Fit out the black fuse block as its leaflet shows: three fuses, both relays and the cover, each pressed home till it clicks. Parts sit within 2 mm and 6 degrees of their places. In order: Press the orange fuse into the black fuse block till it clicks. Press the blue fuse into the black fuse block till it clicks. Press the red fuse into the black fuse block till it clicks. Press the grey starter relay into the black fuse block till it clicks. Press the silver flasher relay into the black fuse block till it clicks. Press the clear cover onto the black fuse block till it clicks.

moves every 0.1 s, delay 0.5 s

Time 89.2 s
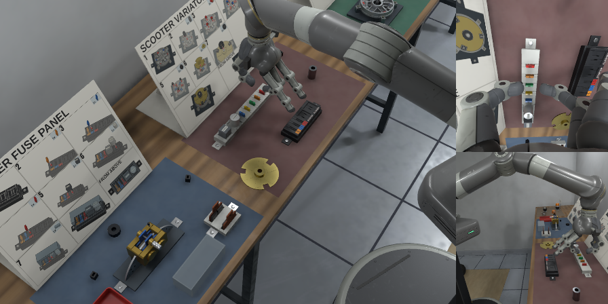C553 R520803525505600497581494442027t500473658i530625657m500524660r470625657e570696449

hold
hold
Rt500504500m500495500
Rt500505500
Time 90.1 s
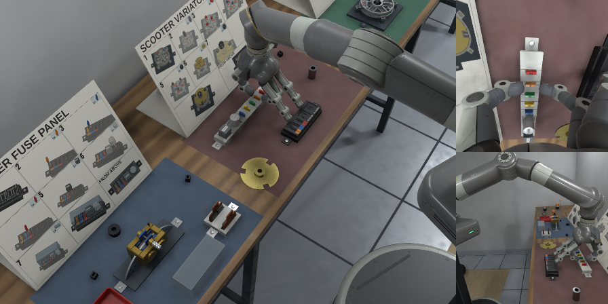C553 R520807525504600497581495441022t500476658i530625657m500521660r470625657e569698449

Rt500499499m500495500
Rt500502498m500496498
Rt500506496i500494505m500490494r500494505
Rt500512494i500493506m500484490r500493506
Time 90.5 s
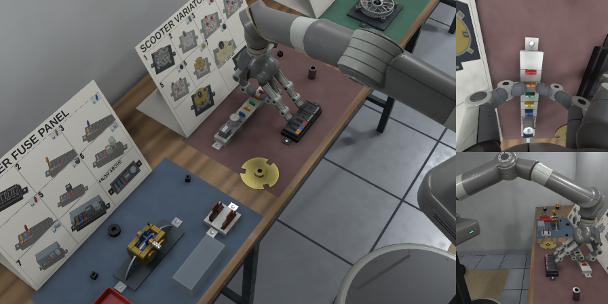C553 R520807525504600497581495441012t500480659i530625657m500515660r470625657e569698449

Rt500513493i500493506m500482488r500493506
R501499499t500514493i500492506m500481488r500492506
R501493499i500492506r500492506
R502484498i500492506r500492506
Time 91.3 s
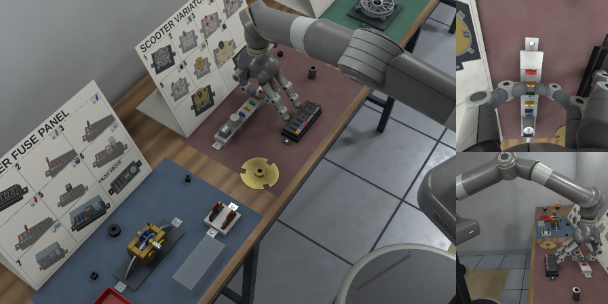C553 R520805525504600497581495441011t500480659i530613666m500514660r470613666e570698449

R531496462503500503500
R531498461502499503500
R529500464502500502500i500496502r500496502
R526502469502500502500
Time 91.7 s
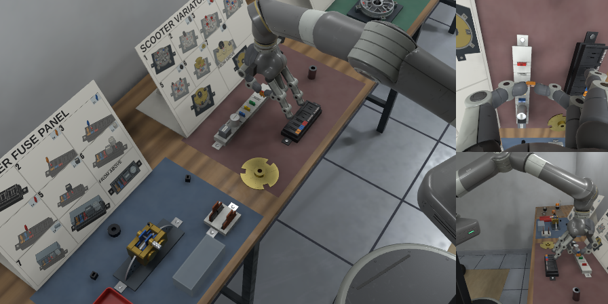C553 R526797517502600498581498441011t500480659i530604672m500514660r470604672e574685440

R519505476
R512507485500500500500
R506506493
hold
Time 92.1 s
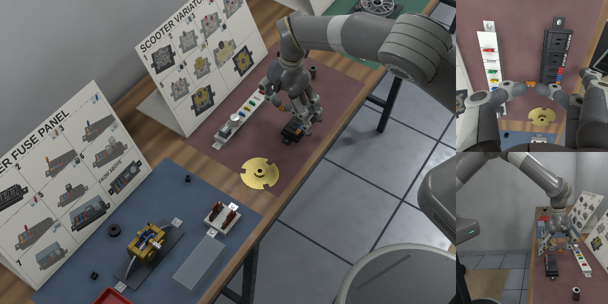C553 R539796501496600503581505442011t500480659i530598675m500514660r470598675e583670426

hold
hold
hold
hold
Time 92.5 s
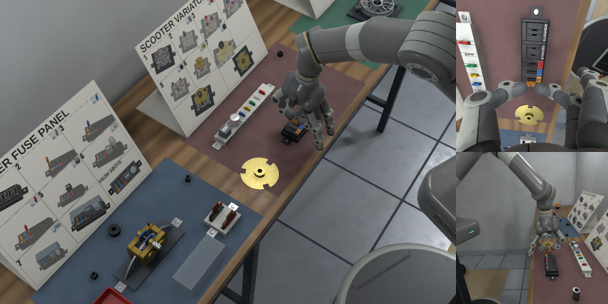C553 R545799494495600504581506442011t500480659i530595676m500514660r470595676e587666422

hold
hold
hold
R499502498501500501500
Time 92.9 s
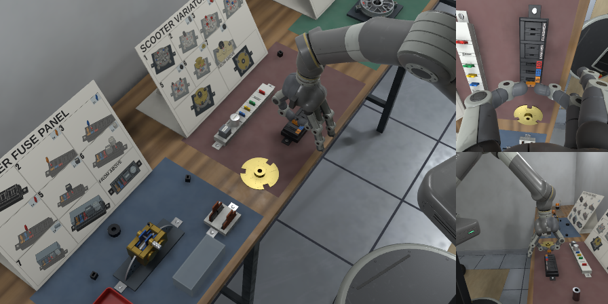C553 R545799494495600503581506442011t500480659i530595676m500514660r470595676e587666422

R497505497
R498507498
R499508499
R500508499
R501506499
R501506499
R501506499
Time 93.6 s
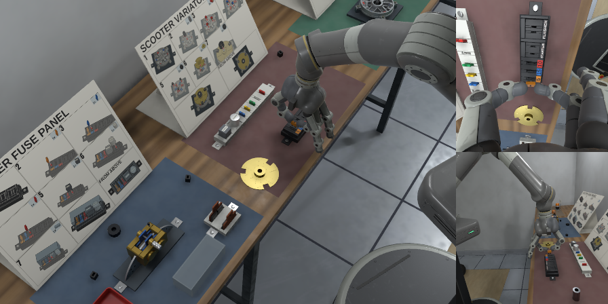C553 R544800493495600504581507442011t500480659i530595676m500514660r470595676e586667422

R501507499
R501509499
R502511499
R502512499t500515491i500499500m500482491r500499500
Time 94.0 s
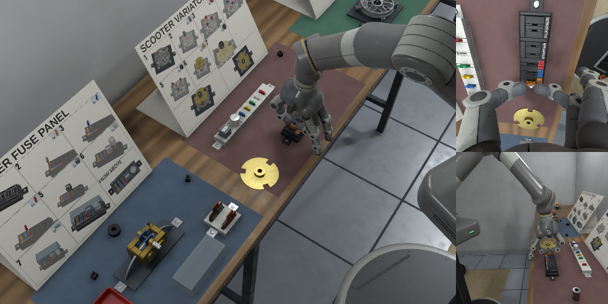C553 R544803493494600504581507442011t500480659i530595676m500514660r470595676e585668422

hold
R502511498
hold
hold
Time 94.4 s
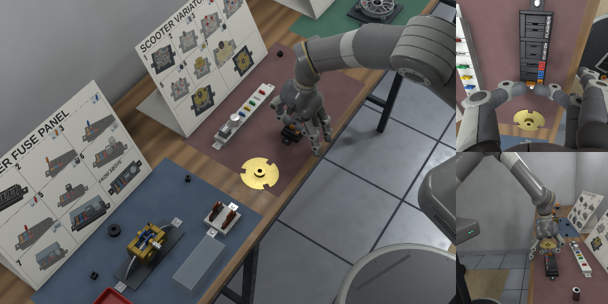C553 R543804493494600505581508442011t500478659i530595676m500513658r470595676e584669423

R502507499t500508497m500490497
R501503499t500500501m500499500
R501501499t500498500m500501500
R501500499t500497500m500503500
R501496499499500498500t500496500m500504500
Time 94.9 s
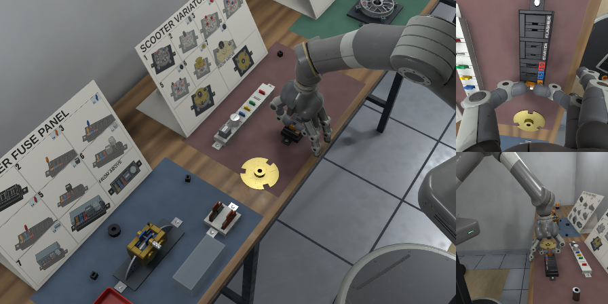C553 R544805493493600505581508442011t500478659i530594676m500513657r470594676e584669423

R500493500498500497500i500504498m500504500r500504498
R500492500498500497500t500500499i500516492m500505501r500516492
R501493501498500497500i500520489m500504502r500520489
R501495500t500502499i500519488m500503502r500519488
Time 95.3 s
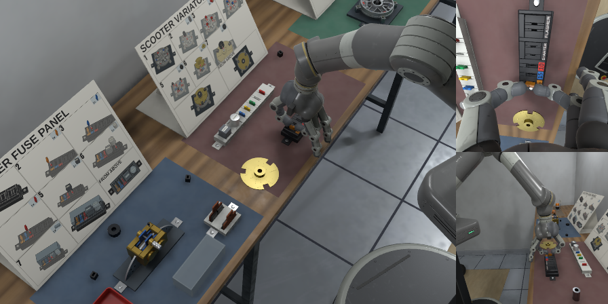C553 R544805493494600504581507442013t500477659i530594676m500513657r470594676e584669423

R501499500500500499500i500514489r500514489
Ri500511491m500502501r500511491
hold
Rt500505500i500505496m500496501r500505496
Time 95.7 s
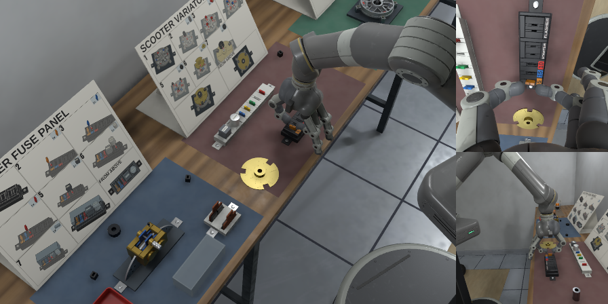C553 R544802493498600502581502442020t500475659i530604672m500518658r470604672e583670423

hold
Rt500505500i500501499m500495500r500501499
Rt500504500m500494500
Rt500503500m500495500
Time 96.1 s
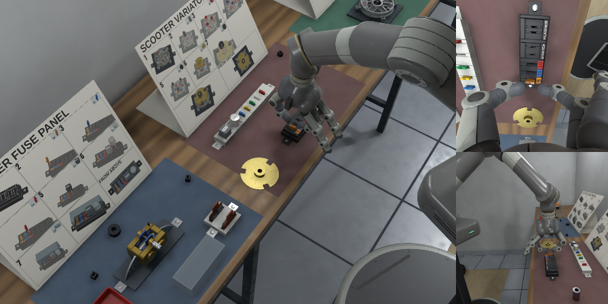C553 R544801494500600501581501442020t500476658i530622659m500520660r470622659e583670423

Rt500503500m500495500
Rt500504500m500494500
Rt500504500m500495500
Rt500505500
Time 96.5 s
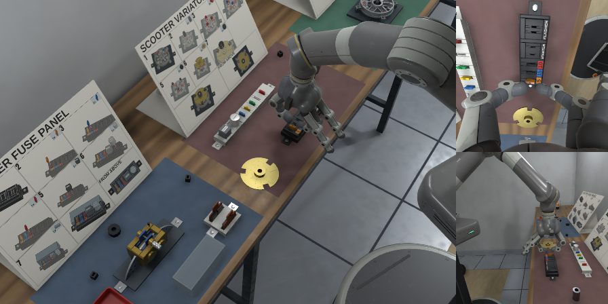C553 R544801494500600501581501442010t500482658i530625657m500515660r470625657e583670423

Rt500505499
Rt500505499
R501502499t500501498i500497503m500495497r500497503
R501504499t500501498i500494505r500494505
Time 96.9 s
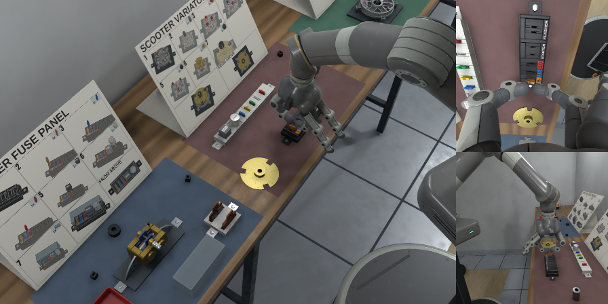C553 R544801494500600501581501442001t500485658i530625657m500510661r470625657e583670423

R501505499i500493506m500495498r500493506
R501506499i500492506r500492506
R501506499i500493506r500493506
R501506499i500493505r500493505
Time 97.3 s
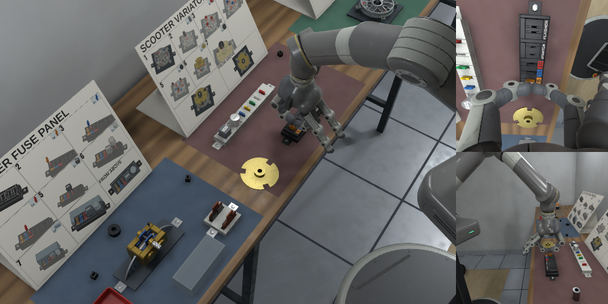C553 R544801494500600501581501442000t500488658i530624657m500508661r470624657e583670423

R500506499m500498499
R500508499t500501499i500499500r500499500
R499510499t500503498i500500499m500495498r500500499
R499511499t500507496i500499501m500488494r500499501
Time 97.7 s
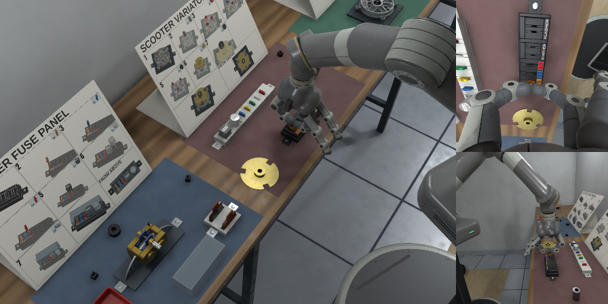C553 R544803494500600501581501442000t500487658i530617663m500507660r470617663e582671423

R499510499t500511495i500494504m500481490r500494504
Rt500510496i500493505r500493505
Ri500492505r500492505
Ri500492505r500492505
